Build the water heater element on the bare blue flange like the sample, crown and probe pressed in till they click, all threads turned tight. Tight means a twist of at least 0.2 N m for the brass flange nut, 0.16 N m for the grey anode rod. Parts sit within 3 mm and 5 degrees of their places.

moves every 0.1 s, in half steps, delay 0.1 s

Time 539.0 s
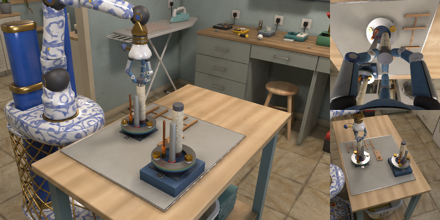C526 R474614550500600500596500527029t500478646i520512646m481512646e395537561

R499506502500540500500
R499506502500540500500t500520491i475486486m524484485
R499504502500538500500
R500502500500538500500
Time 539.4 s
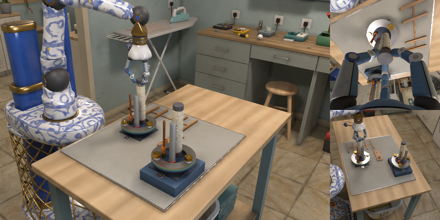C526 R474614550500600500600500497029t500478646i519512646m480511646e395537561

R500502500500538500500
R500502500500538500500t500519490i477487486m524486485
R498504499500538500500t500519491i477487487m523486486
R500504500500538500500
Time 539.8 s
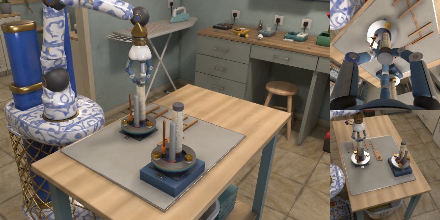C526 R474615550500600500595500469029t500478646i521510646m482513645e395537561

R500500500500500500500i473489485m521483486
Rt500519491i472491486m519481487
hold
hold
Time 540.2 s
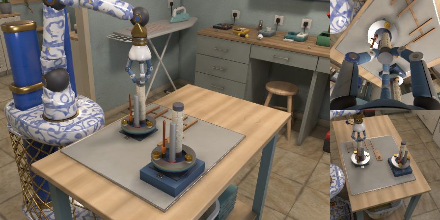C526 R474615550500600501595500469029t500478646i521510646m483513645e395537561

Ri472490485
hold
R500502500500492500500t500520490m520481486
R500502500500476500500
R500504500500466500500i471490484m520481486
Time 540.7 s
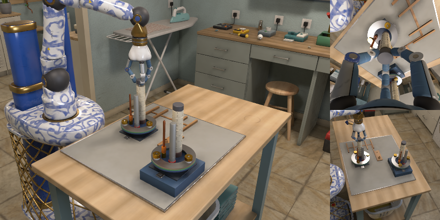C526 R474615550500600500597500477029t500478646i520511646m481512646e395537561

R500504500500464500500
R500502500500474500500i475488486m524483485
R500502497500488500500i477486486m527484484
R500504497i478485487m527486484
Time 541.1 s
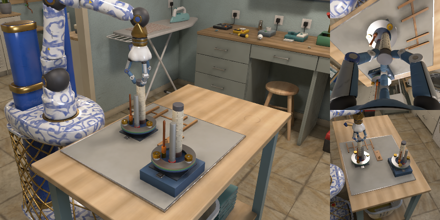C526 R474615551500600500600500496029t500478646i517514645m478510646e395537561

R498506499i478485487
R498506499i478486487
R500504500
R501504498
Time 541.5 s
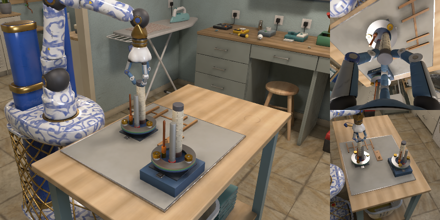C526 R474616550500600500600500496029t500478646i518513645m479511646e395537561

hold
Ri478485486m527485484
hold
hold
R501502498500502500500
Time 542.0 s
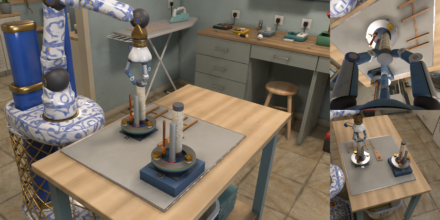C526 R474616550500600500600500496029t500478646i518513645m479511646e395537560

R503502497500506500500
hold
R503504497i477485486m527486484
R503508497
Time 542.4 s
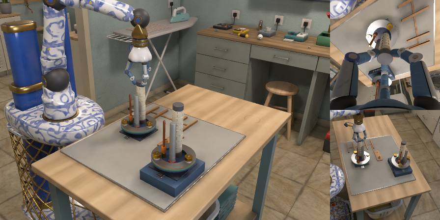C526 R474616550500600500600500494029t500478646i519512645m480511646e396537560

R501510498
R501512498t500522489i476485485m527486484
R503514497i475485484m528485483
R503516497t500523489i474484484
R503518497t500523488i473484482m528484482
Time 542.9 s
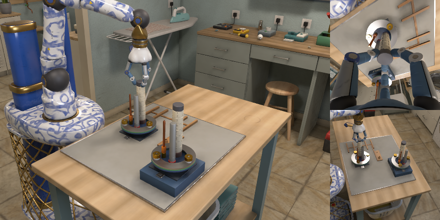C526 R474617550500600500600500494028t500478645i519512645m480511645e396537560

R503520497i472483481m529484481
R503522497t500524488
R503524497t500525486i470482479m531482479
Rt500528484i467480475m534481475
Rt500530483i465479473m536480473
Rt500532481i463478471m537479471
Rt500533480i462478469m538478469
R503516497
R503506497
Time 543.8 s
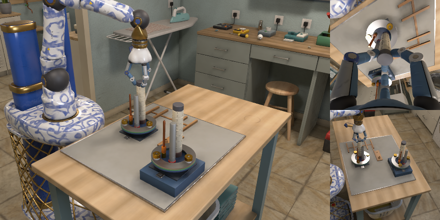C526 R474617550500600500600500494028t500478645i519511644m481511644e396537560

R503504497
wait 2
R503504497t500524488i471483481m529483481
R503502497t500507497i491494496m510495496
Rt500499500i500500501m500500501
R500498497t500499500i500501500m499501500
R500482497t500499500i500501500m499501500
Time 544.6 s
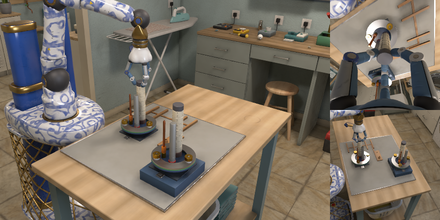C526 R475617550500600500600500494032t500475645i521512646m479511645e396537560

R496464499t500499499i501501499m499501499
R479446503t500494500i505503499m494503500
R458438507t500487501i512507500m488507501
R441432511t500482501i516509501m484509501
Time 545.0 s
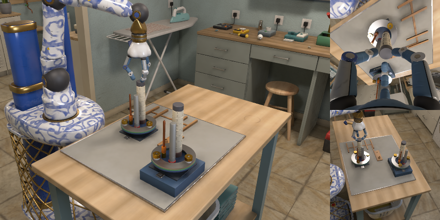C526 R472608550500600500600500494040t500471645i524514645m476513645e390536566

R436430512t500484501i515508501m485509501
R444442511
R460458508t500495500
R479478503t500498500
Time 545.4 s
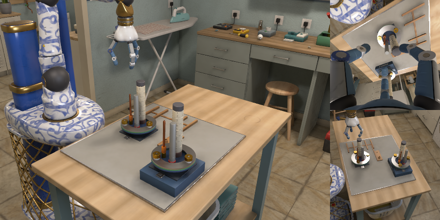C526 R459594553501600500600499494076t500454647i540523646m460522646e380536577

Ri501501500m499501500
R500500500m499501500
R500500500
hold
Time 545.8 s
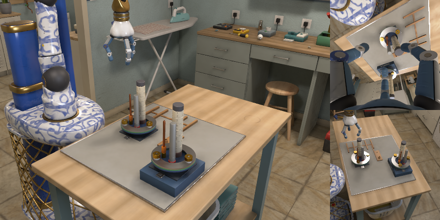C526 R458593553500600500600500494079t500452646i541524646m459524646e380537577

hold
hold
hold
hold
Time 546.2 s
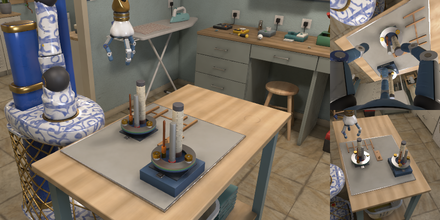C526 R457593553500600500600500494079t500452646i541524646m459524646e380537577

hold
hold
hold
hold
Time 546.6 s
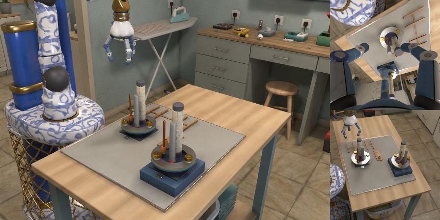C526 R457593553500600500600500494079t500452646i541524646m459524646e380537577

done
